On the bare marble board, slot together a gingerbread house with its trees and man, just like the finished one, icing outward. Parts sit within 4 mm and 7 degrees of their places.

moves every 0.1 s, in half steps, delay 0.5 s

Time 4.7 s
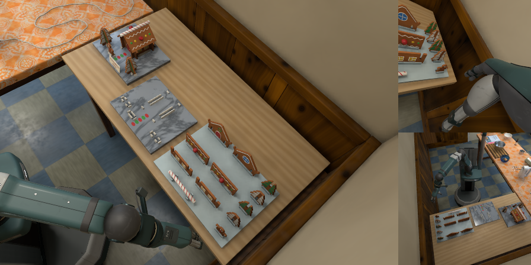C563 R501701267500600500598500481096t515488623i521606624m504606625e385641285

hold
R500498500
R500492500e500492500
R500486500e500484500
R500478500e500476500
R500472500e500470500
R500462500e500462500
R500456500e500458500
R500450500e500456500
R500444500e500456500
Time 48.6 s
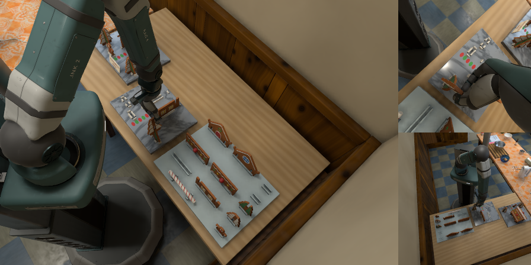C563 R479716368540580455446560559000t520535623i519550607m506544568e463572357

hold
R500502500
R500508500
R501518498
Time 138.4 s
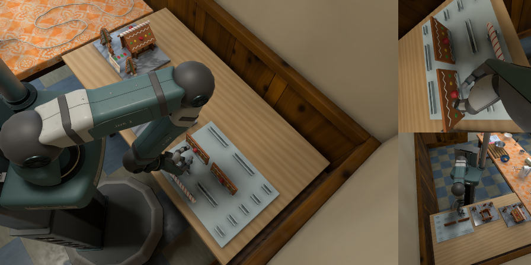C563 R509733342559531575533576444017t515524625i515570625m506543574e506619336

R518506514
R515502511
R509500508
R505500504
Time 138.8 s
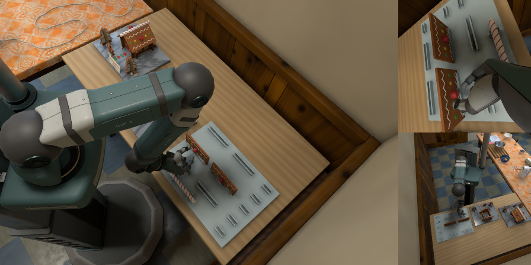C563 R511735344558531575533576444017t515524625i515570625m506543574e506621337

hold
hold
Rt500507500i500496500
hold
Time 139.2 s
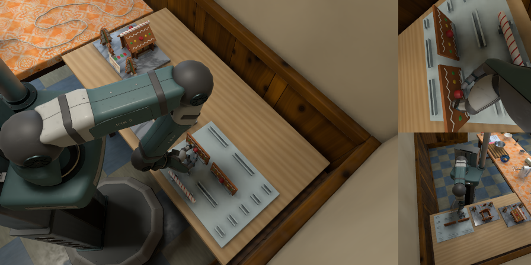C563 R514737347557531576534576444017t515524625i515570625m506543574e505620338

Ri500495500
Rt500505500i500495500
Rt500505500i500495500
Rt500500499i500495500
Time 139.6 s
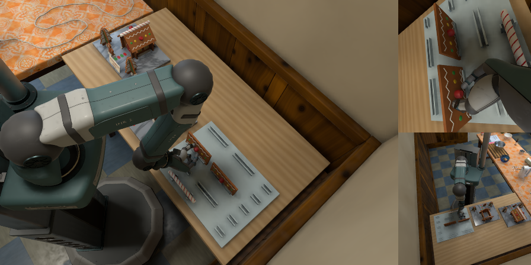C563 R515737347557531576534576445017t515524625i515569625m506543574e505620338

Rt500499499i500495500
R502500501t500503499i500499499
Rt501508498i501496498m500500499
Rt501513497i501493497m500500497
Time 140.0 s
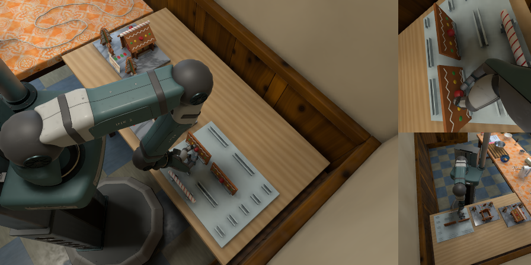C563 R515737347557531576534576444009t515530625i515565625m506543574e505620338

Rt501513497i501490497
Rm500500497
Rm500500497
Rm500500497
Ri502490497m500500497
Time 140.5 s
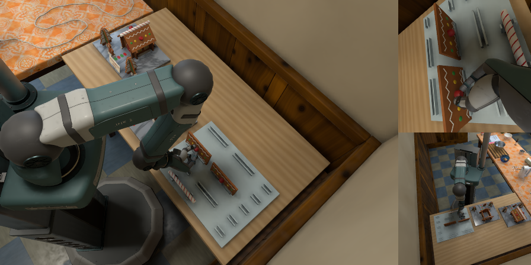C563 R515737347557531576534576444006t515531624i515561625m506543574e505620338

hold
Rm500500497
R500498500
R498494499i501490497m500500497
R500482500
R504466502t502510497m500501497
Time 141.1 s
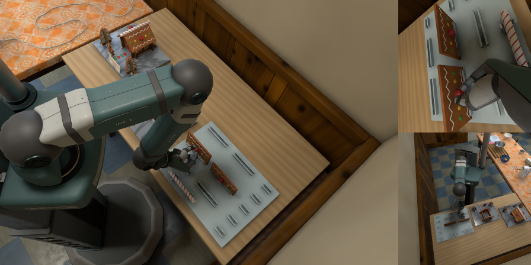C563 R515737347557530577534576445004t515533624i516561625m507544568e505620338

R509444504
R517420507
R526400511
R533390514498498499500
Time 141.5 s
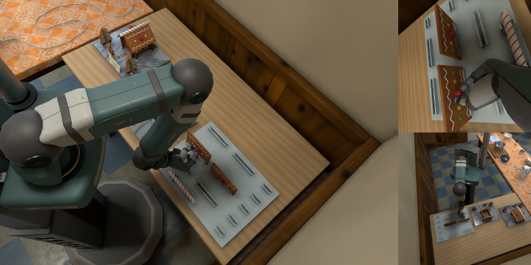C563 R515736347557531577534576445004t515534624i516561625m507544565e505619338

R534392523491490501500
R525400533478476500500
R510418537468462497500
R496446535462454497500
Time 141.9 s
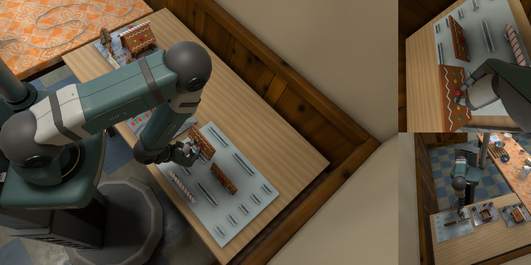C563 R518723348557531576534576444004t516534624i515561625m507545563e503606337

R484468532460450498500
R476482531461448499500
R468492530462446497500
R462498527464444498500
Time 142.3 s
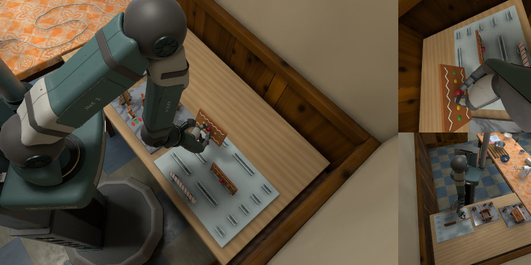C563 R523702354548539579541570441004t516534624i515561625m507545563e489578332

R460500527466444498500
R461500525468444497500
R463502526468444497500
R465502526470442498500
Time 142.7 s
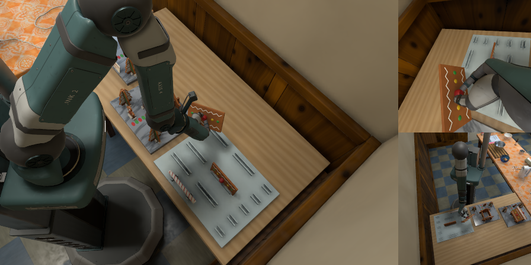C563 R518696360520561577563552442004t516534624i515561625m507545563e477565329

R468502530470442498500t500510497
R471502533472440499500
R474504535474440500500
R476504535475440498500
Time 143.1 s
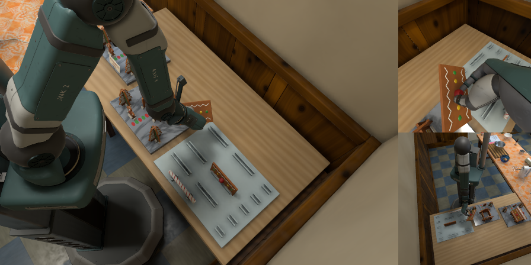C563 R509697364493578562584538461004t516534624i515561625m507545563e471561330

R480504537477440499500
R479504539478440500500
R479506539478440500500
R477506538478438500500
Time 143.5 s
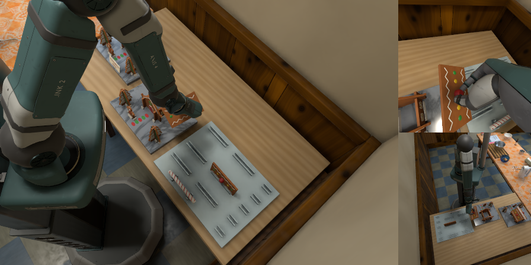C563 R502698369472589536594532493004t516534624i515561625m507545563e467559333

R477506538481438498500
R477506538483438499500
R476506535482438501500
R476506535482438501500
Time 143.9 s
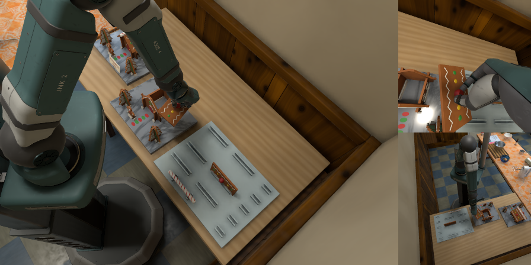C563 R498699375464593506590533528004t515534624i515561625m507545563e465560337

R476506535484438502500
R474506535484438502500
R472506534486438503500
R473508532486438503500
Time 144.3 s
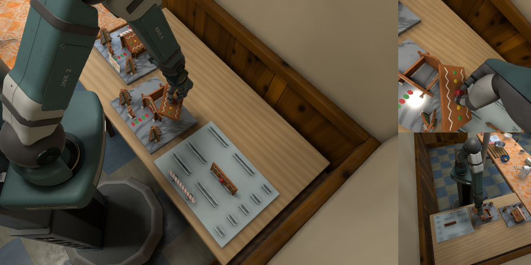C563 R494701381468592477570539560004t515534624i515561625m507545563e464563343

R474508530488438503500
R474508530488436503500
R472506529488436503500
R473506528489438506500
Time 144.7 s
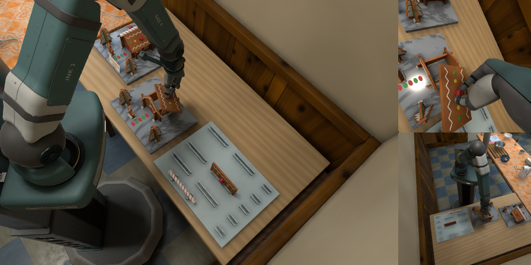C563 R489702388483587454536549579004t515534624i515561625m507545563e463566350

R474506526489438506500
R474508526489436506500
R474508526490436509500
R474506526490438509500
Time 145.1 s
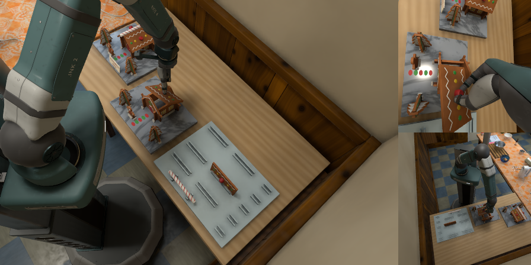C563 R485704394506582443497557582004t515534624i515561625m507545563e460570357

R476506525489438511500
R477506523489438511500
R477508523490438513500
R477508523490438513500
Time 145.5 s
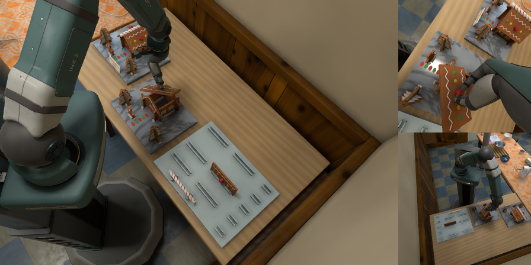C563 R480705399528578445459562567004t515534624i515561625m507545563e457574363

R478520521492444514500
R481540518493452512500t500509497i502488496
R488550512496466509500
R495544507498482506500
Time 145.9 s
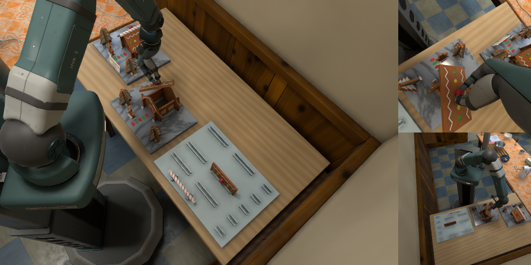C563 R476706404544577454433562541004t515534624i515561625m507545563e453579369

R499526502
R501512498
hold
hold
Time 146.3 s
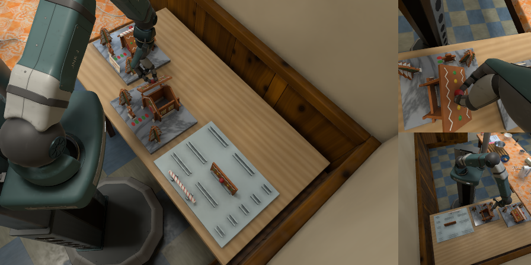C563 R471712410553579470417556503005t515533624i515561625m507545563e451585374

hold
R503506499
R503512499497500501500
R503516499495500502500
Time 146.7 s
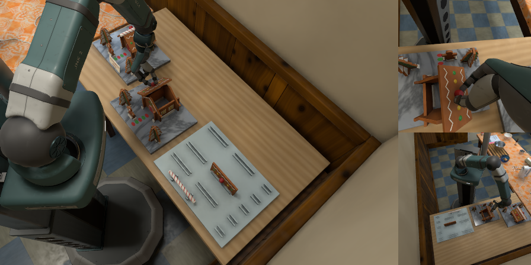C563 R471717410553580472417555498005t515533624i516560625m507545563e451591377

R503514499
R504512495
R505510493
R502508496
R497506501
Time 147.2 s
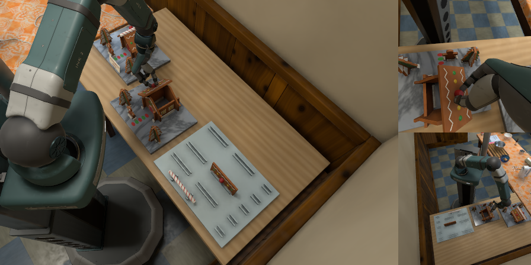C563 R471719410553580471416555498005t515533624i516560625m507545563e451592378

R497504501
hold
hold
Rt500505499i501495499
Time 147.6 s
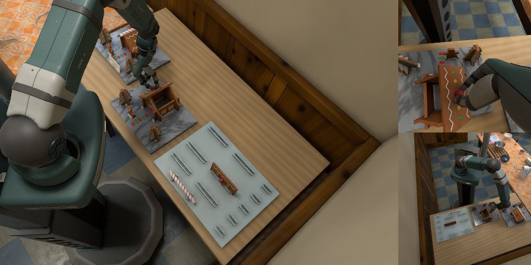C563 R472722409552580470416554497005t515533624i516560625m507545563e452594379

Rt501500500i500499500
Rt500498500i500502500
Rt500496500i500504500
Rt500492500i500508500m500500502
Ri500509500m500497504
Rt500496500i499509500m500498508
Ri499507500m500499507
Ri499506501m499501506
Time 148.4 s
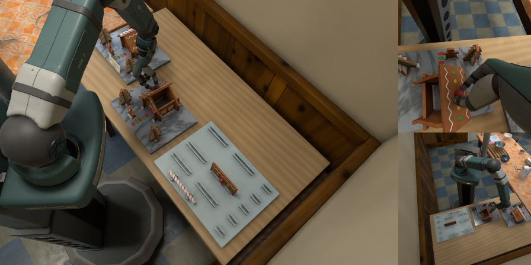C563 R472722410553580470416554497007t515531625i516561625m507545563e452595379

Rm499501504
Ri500502501
hold
hold
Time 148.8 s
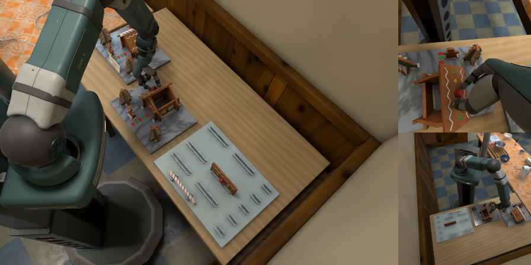C563 R472722410552580470416554497017t515524625i516569625m507542567e452595379

R493494506i500499500
R488480512500498500500
R488452512i500497500
R494432504501506498500i500497500
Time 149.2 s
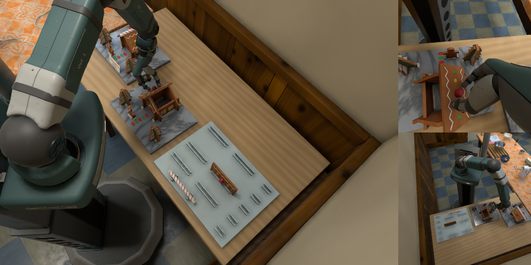C563 R472722410552580470416554497019t515524625i515573625m506543573e452595379

R512440481506530492500i500497500
R531458459511552485500
R540474447513566484500
R542484446515570485500
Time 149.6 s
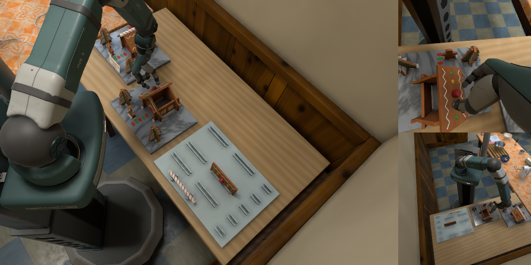C563 R471719411553580470416554496019t515524625i515573626m506543574e451594379

R540490447514570487500
R539490449514568488500
R539490449514568488500
R540492447515570489500
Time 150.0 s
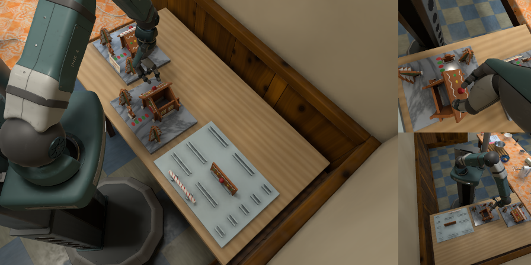C563 R474708406550578462422560520018t515524625i515570626m506543574e452583373

R540492447515570489500
R540490447515570491500
R541490446517570492500
R541492446517570492500
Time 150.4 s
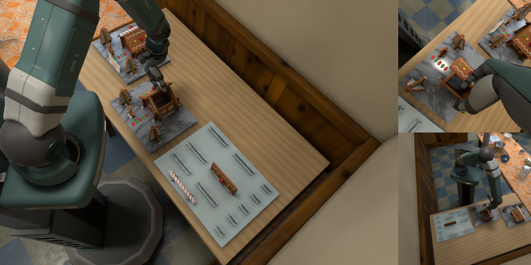C563 R482706395534578448450562560018t515524625i515570626m506543574e457575364

R541490446516568494500
R541490444518568494500
R540492443518568493500
R540492441520568493500
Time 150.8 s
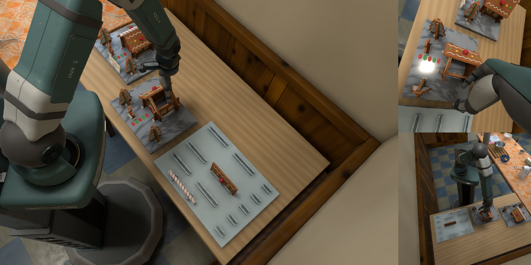C563 R490704384512583445491556582018t515524625i515570626m506543574e462569354

R539492440519568495500
R539490440519568495500
R537492438522568494500
R538492436523568492500
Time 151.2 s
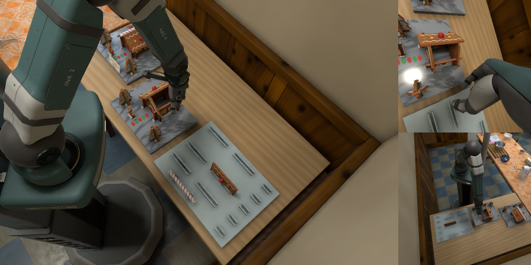C563 R497703373490589456537545582018t515524625i515570626m506543574e466564344

R536492435525566493500
R536492437525566493500
R536492435527566494500
R536494435527566492500
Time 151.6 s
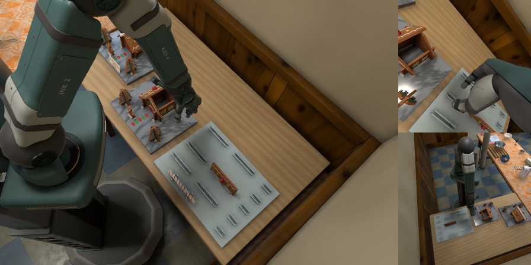C563 R504701362477595478574532559018t515524625i515570626m506543574e468561335

R538494436528566490500
R540496437530564491500
R543496436531562489500
R545496435531562487500
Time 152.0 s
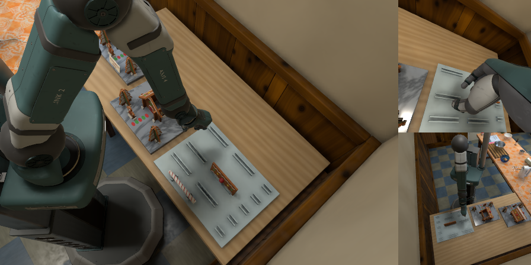C563 R511700352477597504594521526018t515524625i515570626m506543574e471559326

R544496434533562488500
R542496433536562487500
R540498432537560485500
R535504432538558483500
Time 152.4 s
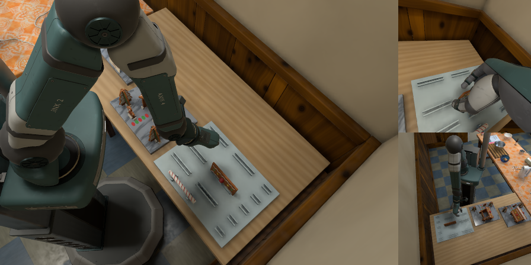C563 R520698339494593535596515478018t515524625i515570626m506543574e474560319

R526526435538554483500
R514554441536548483500
R502576460525532487500
R494586478512516492500
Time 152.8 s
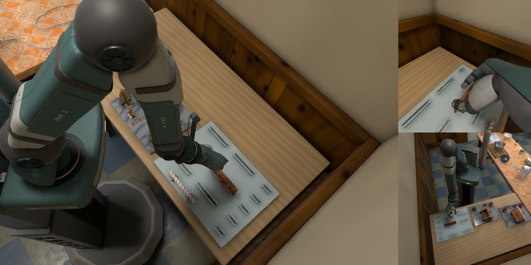C563 R530696327523581554579517441018t515524625i515570626m506543574e480563313

R489588489503506497500
R490584493
R493582497
R496578498
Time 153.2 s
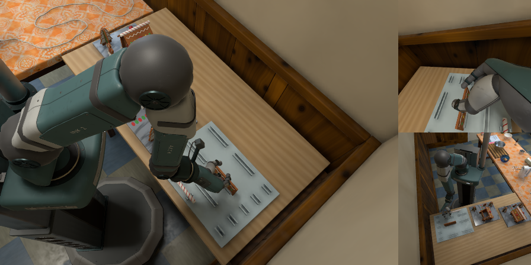C563 R536703315552561560556528422018t515524625i515570626m506543574e492574306

R498560499
R498540499
R499520497
R501506498
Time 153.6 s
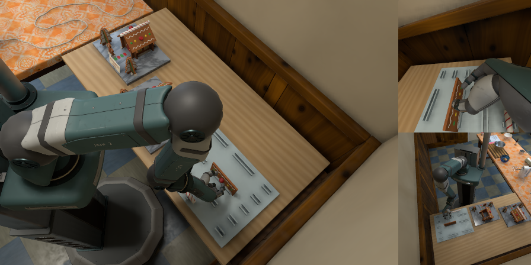C563 R534721313556558559554529421018t515524625i515570626m506543574e506596305

hold
hold
R503506503502500501500
R508514508
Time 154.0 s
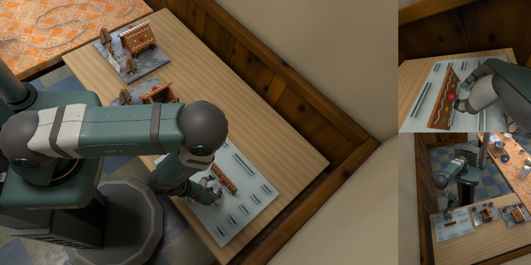C563 R534732314556558559554529421018t515524625i515570626m506543574e510610305

R514518513502498501500
R520516515502496501500
R518510514
R516506513500496500500
R512504512
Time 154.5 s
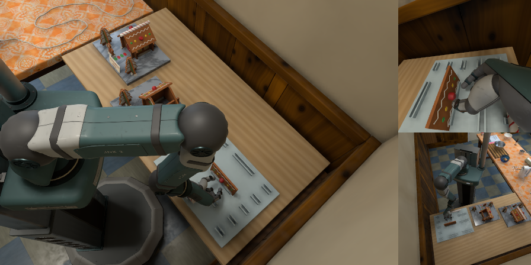C563 R534734314556558559553530421018t515524625i515570626m506543574e510611305

R509502508500498500500
R505500504
hold
hold
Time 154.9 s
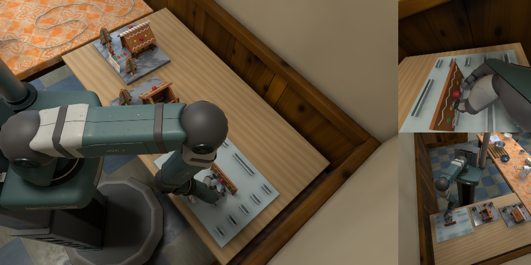C563 R538736317554558561555530422018t515524625i515570626m506543574e511614307

Rt501505500i500494500
hold
Ri500494500
Rt500505500i500493500
Rt500505500i500494500
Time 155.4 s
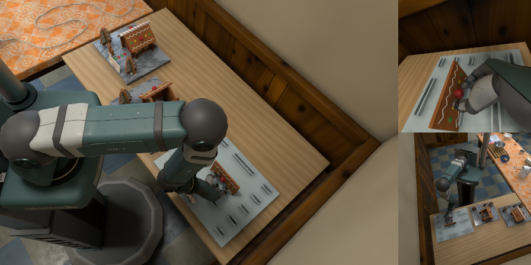C563 R539737318553558562556530423017t515524624i515570626m506543574e511614308

Ri500497500
Rt501505500i500499499
Rt501503499i501494498
Rt501506498i501490497m500500499
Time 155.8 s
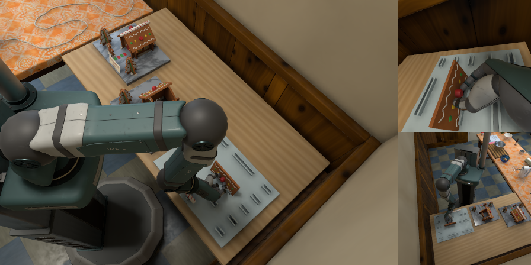C563 R539737319553558562556530423011t515528625i515564626m506543574e511614309

Rt501510497i502486496m500500497
hold
Rt502511497m500500497
Rm500500497
Rm500500497
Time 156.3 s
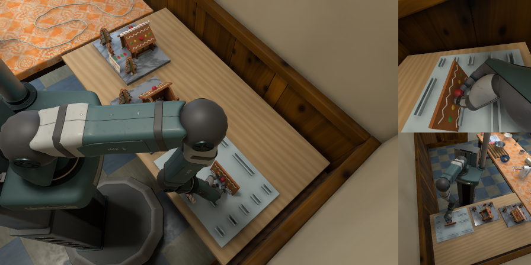C563 R539737318553558562556530423006t514532625i515561626m506544574e511614308

hold
Rm500500497
R501496498
R499488497
R500474500m500500497
R498462506499498502500
R485458524494488504500
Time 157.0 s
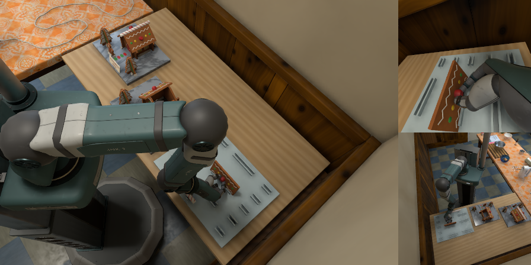C563 R539737318553558562556530423005t515532624i516560626m506544569e511614308

R471458547487476505500m500501498
R453464574480462507500
R441470592476452509500
R434476603474446511500
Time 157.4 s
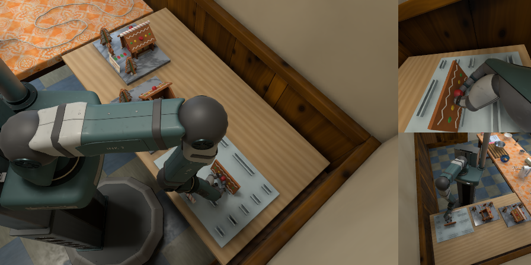C563 R540733318553558562556530423005t515532624i516559626m506544565e510611308

R433478606475442509500
R435478607475442507500
R436478605475440507500
R436478603476440505500
